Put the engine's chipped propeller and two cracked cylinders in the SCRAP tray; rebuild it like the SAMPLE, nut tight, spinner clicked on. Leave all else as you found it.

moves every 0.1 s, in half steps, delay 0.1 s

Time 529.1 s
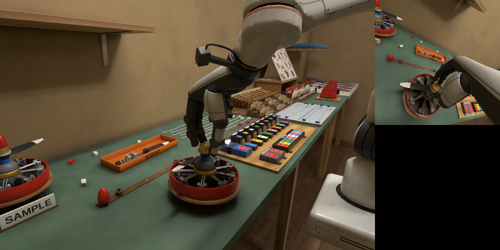C517 R514551379498600503449496586040t521536677i534597678m509598678r486558593l469556584e624471398

R502498501499464502500
R502496501497464501500l501500500
R503496502497462501500
R503498502499464502500
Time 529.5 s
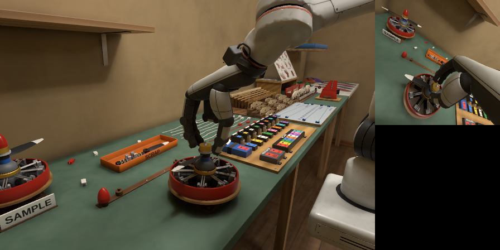C517 R514551379498600502427497568040t521536677i534597678m509598678r486557593l470555585e633470402

R503498502499464502500
R502496504499464502500
R502496504499464502500
R502496501499466502500
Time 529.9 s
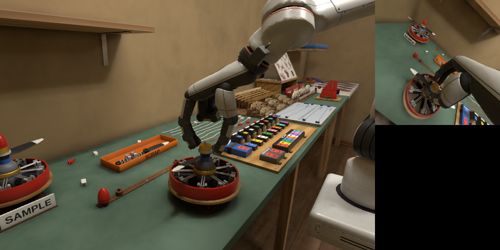C517 R514551379497600502411497545040t521536677i534597678m509598678r486557593l470555585e640470406

R502498501499468502500
R502498504500478500500
hold
hold
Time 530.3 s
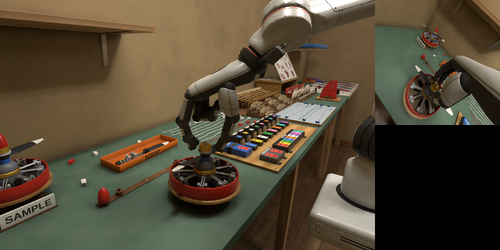C517 R514551379497600502404497527040t521536677i534597678m509598678r486557593l470555585e645470407

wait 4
Rt500506500i500495500m500494500
Rt500512500i500489500m500488500
Rt500512500i500488500m500487500
Rt500504499i499498500m500497499
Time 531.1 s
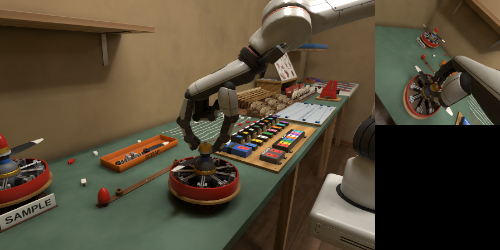C517 R514551379497600501404497527033t521539677i534594678m509594678r486557593l470555585e645470407

Rt502518494i498493497m499492495r500500497l500501497
Rt504534486i497485494m499484492r500500496l501500496
R502498501t503531488i498486495m499485493r500500496l501501496
Rt503531488i498484495m499484493r500500496l501501496
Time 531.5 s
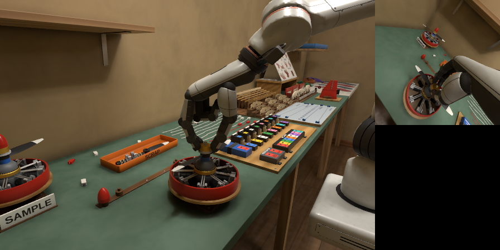C517 R514551379497600501404497527018t522548676i533587677m509587677r486557591l470556582e645470407

Rr500501496l501501496
Rr500501496l500501497
Rr500501496l500501497
R502498501499508502500
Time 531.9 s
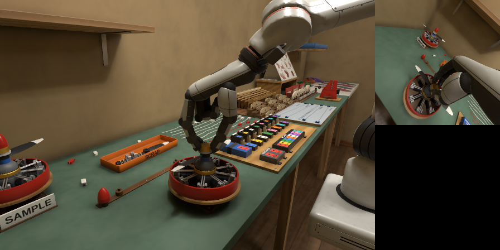C517 R514551379497600501404497527017t522548676i534586677m509587677r486558586l470557577e645470407

R502500501500522500500r500501496l500501497
R502500501500534500500
R500500500500536500500t504533487i497484494m499483493r499502498l500501498
R500500500500536500500t505538484i497482493m499480492r499502498l500501498
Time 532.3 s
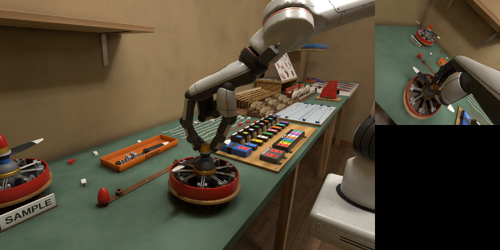C517 R514551379497600501409496541017t520549676i534586677m509587677r486559581l469559574e643470407

R502500501500536500500t507542481i496480492m499478490
R502502501501538498500t508544480i496480492m499477489r500502499
R502500501501538498500t509543480
R502500501501538498500t509542481
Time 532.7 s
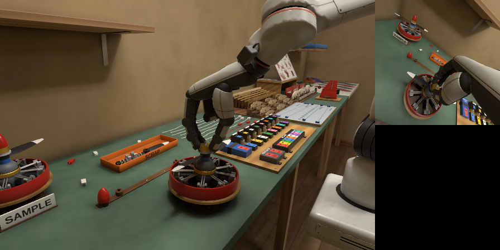C517 R514551379496600502424496564016t518549675i534585677m509588678r486561579l469560572e636470404

R502502501501536498500t510540482i496481493m499477490
R501502503501538498500
R503502502499538497500t512538484i497483494m498478490
R503502502498538499500t512537484i497485494m497479490
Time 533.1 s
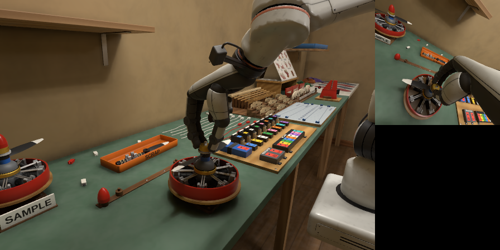C517 R513551378497600503444496583016t516549675i534584677m510588678r486561579l469560572e627470399

R503502502498538499500t513535485
R503502502501530498500t514534486i496486494m499481491
Rt514533487
Rt515534486i496484494m500481492
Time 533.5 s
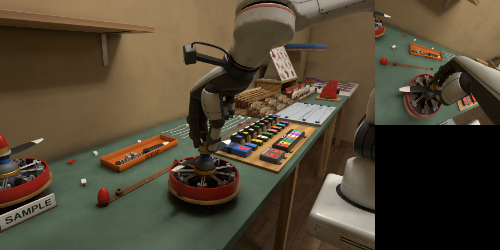C517 R513551378498600503467496594015t515550675i535585677m508587677r486561579l469560572e620472395

R502500504498502499500t515536485m500480491
Ri495483493
hold
Rt516536485
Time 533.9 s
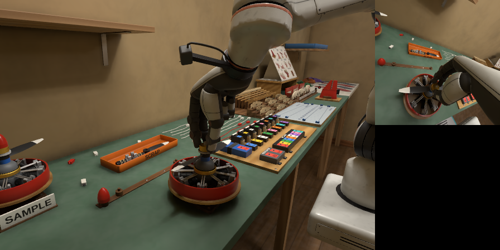C517 R513551378498600503468496595015t516550675i534585677m509587677r486561579l469560572e619472395

Rt509519494i498491497m499490496
Rt500501500i501499500m500499500
Rt500499500i501500500m500501500
Rt500499500i500502500m500502500
R502500501t501499500i499502500m500502500
Rt501498500i499502500m500503500
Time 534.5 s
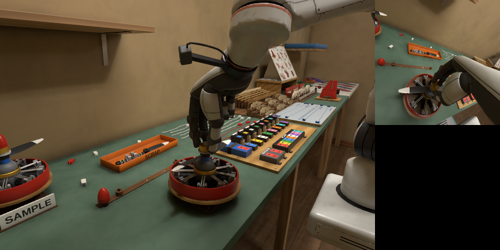C517 R513551379499600503469496595020t515547675i536587677m509589678r486561579l469560572e619472395

Rt503490500i499509500m500508500r500497504l501498504
Rt505486500i499514500m500509500r500498504l500498504
Rt504490501i499510501r500497509l501497508
Ri500502501r500499506l500499505
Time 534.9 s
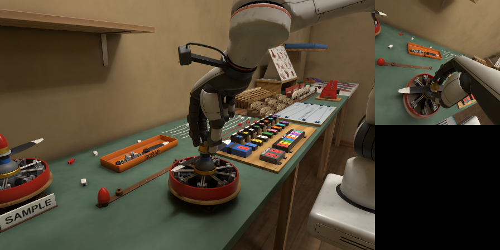C517 R513551379499600503469496595038t518538676i534597677m509597678r486559583l469558575e619472395

R502486501l501499503
R502466501t501501500r500500503l501500502
R488450500500498500500l501500502
R466448495500496500500r500500503l500500502
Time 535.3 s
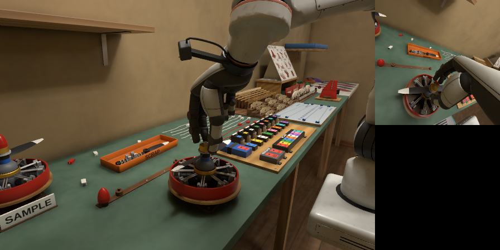C517 R514548379499600503469497595045t520533676i534599678m509599678r486558589l469556581e620472395

R440474490498492499500r500500503l500500503
R425514488498490499500
R416544487498488499500r500499502
R416554487497488501500
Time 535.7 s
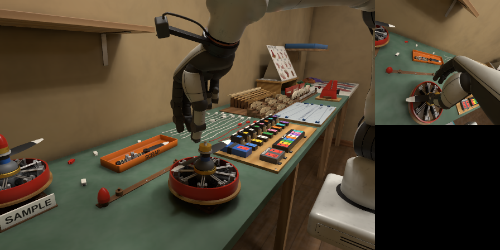C517 R502543376499600503464497593044t521534676i534599678m509599678r486558593l469556584e611475392

R416552487499488502500
R417552485498488503500
R414554486498488503500
R414554486496488502500
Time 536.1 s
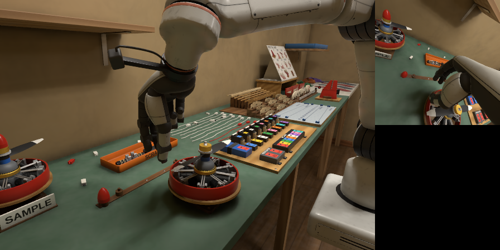C517 R483554373501600502456498590044t521534676i534599678m509599678r486557594l469556585e596482386

R417552485496488502500
R420550487498488503500
R431542489498490503500
R447532490498492503500
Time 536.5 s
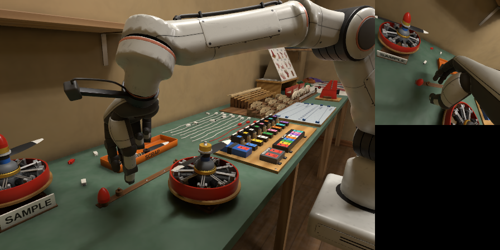C517 R465565370501600501449500586044t521534676i534599678m509599678r486557594l469556585e582493382

R467520493
R488508497
R497500501
R502498501
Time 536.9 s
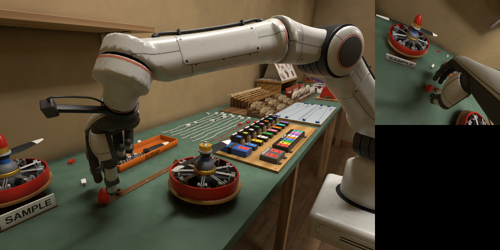C517 R457570368501600500446500584044t521534676i534599678m509600678r486557594l469556585e575500381

hold
hold
hold
hold
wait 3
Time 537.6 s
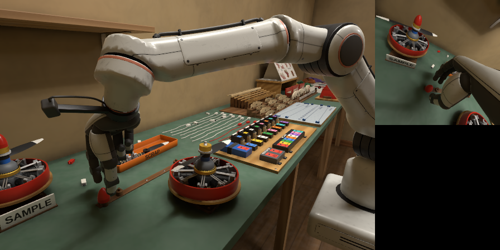C517 R457570368500600500446500584044t521534676i534599678m509599678r486557594l469556585e576499381

hold
R494514494
R488530490
R491536492
R498526499
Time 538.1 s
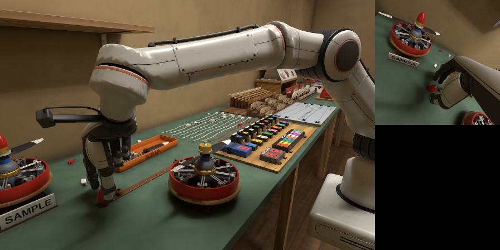C517 R455575367500600500446500584044t521534676i534599678m509599678r486557594l469556585e574502380

R502514501
hold
hold
hold
hold
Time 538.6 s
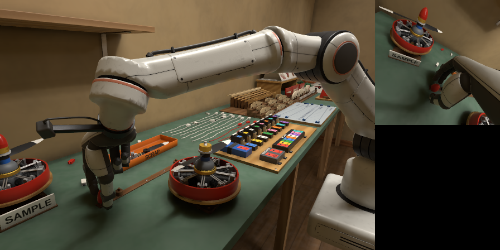C517 R455578367500600500446500584044t521534676i534599678m509599678r486557594l469556585e573503380

hold
R504496500
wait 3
Rt500502500i499496499m500498500
Rt500508500i499490499m500492500
Rt500511500i500488500m500489500
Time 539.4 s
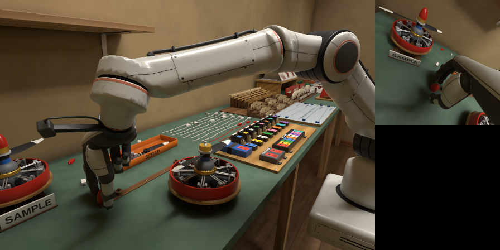C517 R455578367500600500446500584043t521534676i534598678m509599678r486557594l469556585e573503380

Rt500511500i500489500m500488500
Rt500510500i500496500m500489500
Rt500497500i499500500m500495500
Rt501502499i500497499m500500499r500500499
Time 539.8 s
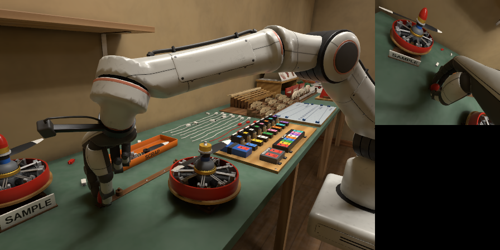C517 R455578367500600500446500584020t521545677i534586678m509586678r486557594l469556585e573503380

Rt501508498i499494499m500498498r500501497l501500498
Rt501513497m500497498r500500496l501501496
Rt501509498i499496499m500497499r500500496
R502496501t501509497i499495498r500500496l501501496
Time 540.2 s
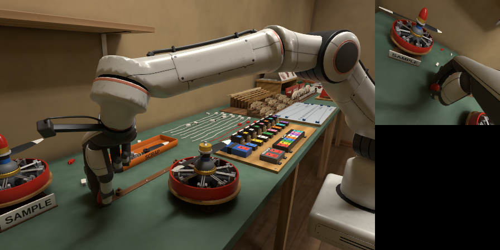C517 R455577367500600500446500584019t521545677i534586678m509585678r486557591l470556582e573503380

R502492501t501510497i499494498m500496498r500500496l501501497
R502486501t501511497i499493498m500495498r500500496l500501497
R503478499r499501496l500500497
R503472499r499501496l500501497
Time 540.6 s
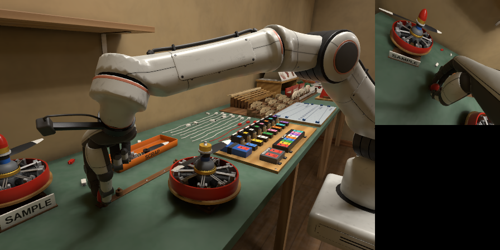C517 R455576367500600500446500584018t521546676i534586678m509585677r486557586l470558578e573503380

R502472501t502512497i499493498r500501496l500501497
R502472501r500501497l500501497
R502482501i499492498m499495498r500502498
Rr499502498
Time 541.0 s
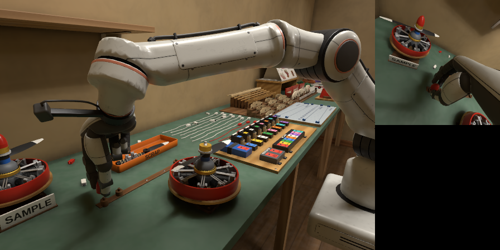C517 R455571367500600500446500584018t521546676i534585678m509585677r486558581l469559574e574502380

Rl500500499
Rt502513497r499502499
R509494501i498491497
R535480508t502514497m500495499
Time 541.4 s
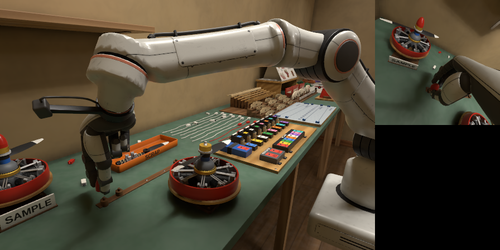C517 R455570367500600500446500584017t521546676i534585679m508584677r485560580l469559572e574502380

R564464515t502514496
R584450518t502515496i498490497
R592448519
R594448520
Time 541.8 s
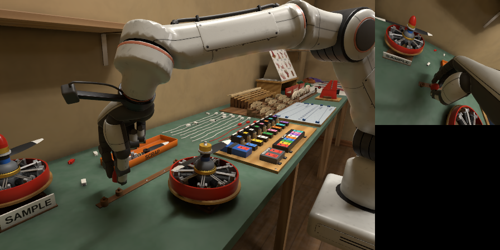C517 R464565369499600500446500584017t521546677i534585679m508583678r485561580l468559572e585490384

R595448523
R595446523
R596446524
R597446522
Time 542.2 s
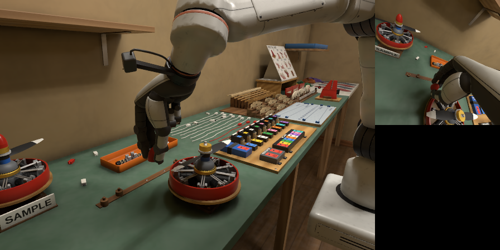C517 R487553374498600499445500584017t521547677i534585679m508583678r485561580l468559572e604478390

R594448520
R588450518
R576458518
R560470514
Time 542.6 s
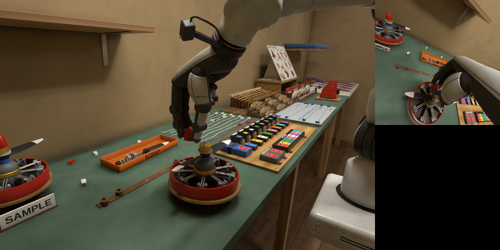C517 R507543378498600499446499584017t521547677i534585679m508583678r485561580l468559572e623471398

R541482510
R520494506
hold
R502498501
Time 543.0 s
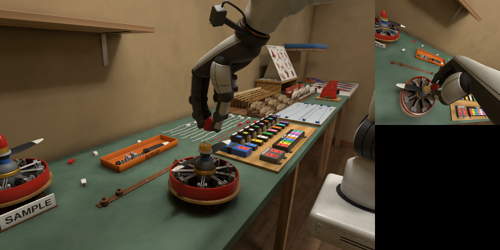C517 R516539380499600500446500584017t521547677i534585679m508583678r485561580l468559572e631470402

hold
hold
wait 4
Ri497489496
R501500503
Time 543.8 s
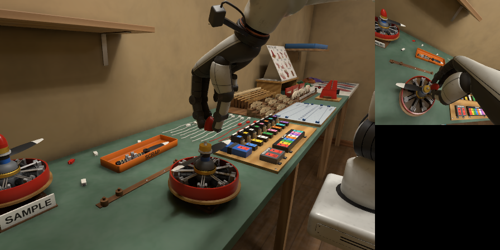C517 R516539380500600500446500584017t521547677i534585679m508583678r485561580l468559572e631470401

hold
hold
hold
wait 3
R493512496
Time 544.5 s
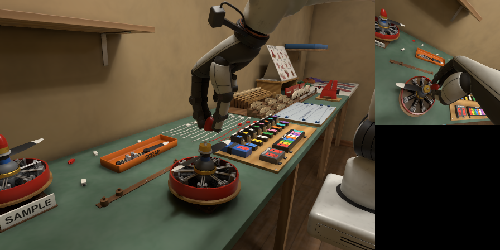C517 R516539381500600500446500584017t521546677i533585678m508583678r485561580l468559572e631470401

R485524490
R488528492
R497522498500498500500
R502518501
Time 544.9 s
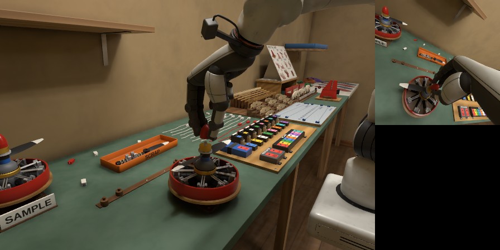C517 R514543379500600500446500584017t521546677i533585678m508583678r485561580l468559572e628470400

R501516503
hold
hold
hold
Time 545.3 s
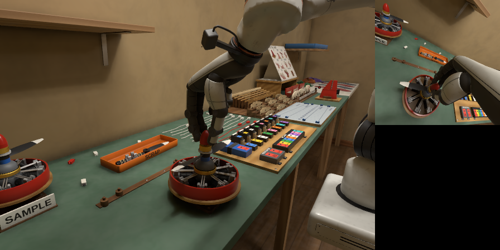C517 R514546379500600500445500584017t521546677i533585678m508583678r485561580l468559572e628470400

R502510501t502519494i498487496m500494498l501500501
R502520501t504534487i497479492m500487494r500499501
R502526501t506547478i495473488m499480490
R502532501t507547478i495473488
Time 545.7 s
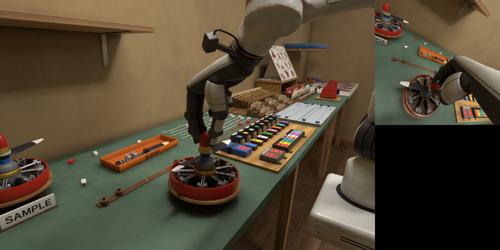C517 R514548379499600500445500583015t520547676i534584678m509583677r485561580l469559573e628470400

R503532499t507547478i496476490m499479489r500501499
Ri496476490l500500499
R502524501
R502514501
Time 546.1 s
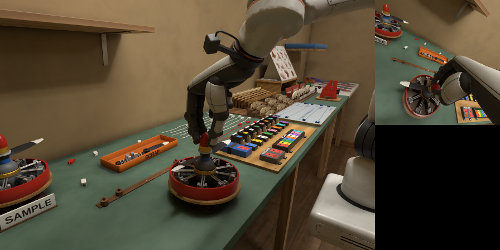C517 R514548379499600500445499584015t519548676i535583678m508583677r486561580l468559572e628470400

R502506501
R502498501
R502496501
hold
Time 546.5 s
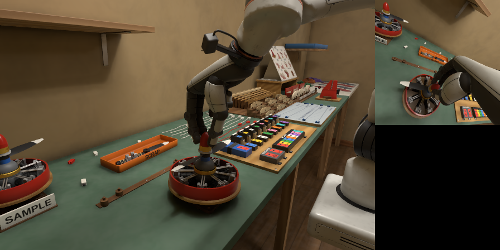C517 R514548379500600500445500584014t519548676i535583678m508584677r486561580l468559572e627471400

hold
Rt504525492i497488496m500488495
Rt500501500i500499500m500499500
R502496501t500499500i500501500m500501500
Rt500499500i500502500m500502500
Rt500499499i500502499m500502499
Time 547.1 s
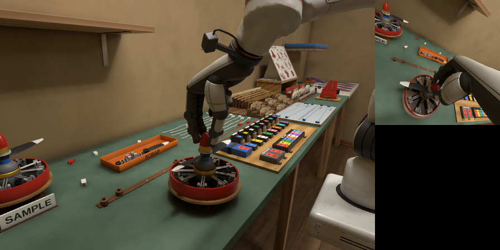C517 R514547379500600500445500584018t519546677i536585678m508585678r486561580l468559572e628470400

Rt500498500i500502500m500503500
Rt501493500i499508500m500509500r500497504l501498504
Rt502488500i499513500m500513500r500496505
Rt502485500i499516500m500516500r500498510l501498508
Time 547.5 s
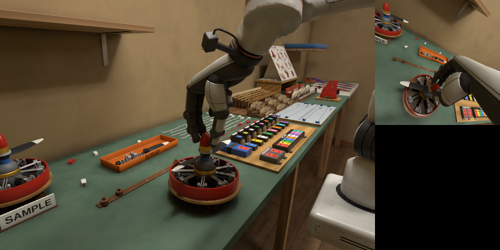C517 R514547379500600500445500584026t519542676i535589678m509590678r486560581l468558573e628470400

Rt501484500i499516500m500516500r500499507l501500505
Rt501484500i499516500m500517500r500500506l500500504
Rt501488500i500512500l500500502
Rr500500503l500500502
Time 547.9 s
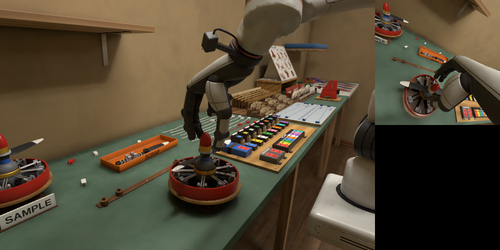C517 R514547379500600500445500583062t521525676i534608678m509608678r486557590l469557580e628470400

Ri500502500l501500502
hold
Rl501499501
R502488501
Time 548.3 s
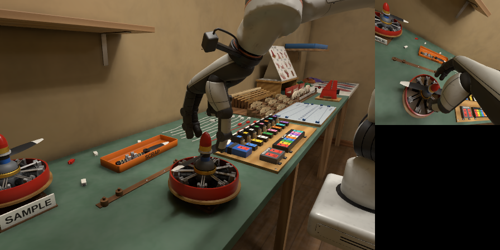C517 R514547379500600500445500583080t522516676i534617678m509617677r486557594l469557583e628470400

R502472501l501499501
R502454501
R503442502
R512436503
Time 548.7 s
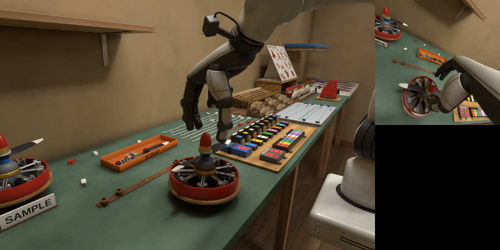C517 R514540379500600500445500583080t522516676i534617678m509617677r486557594l470555584e628470400

R528434504
R534442505
R530454505
R519474503
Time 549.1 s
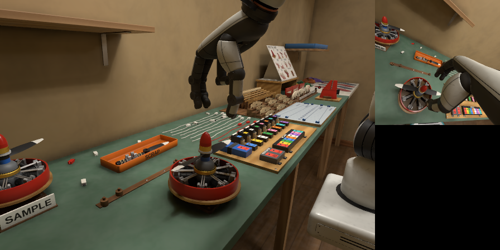C517 R518528380499600500445500583080t522516676i534617678m509617677r486557594l470555584e633470402

R509490501
hold
hold
hold
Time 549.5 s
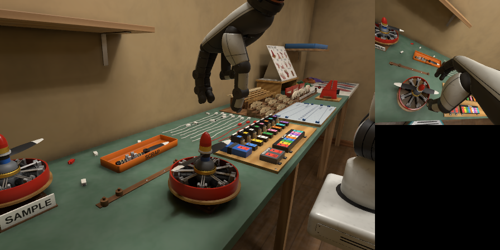C517 R521525380500600500445500583080t522516676i534617678m509617677r486557594l470555584e634470403

hold
hold
hold
hold
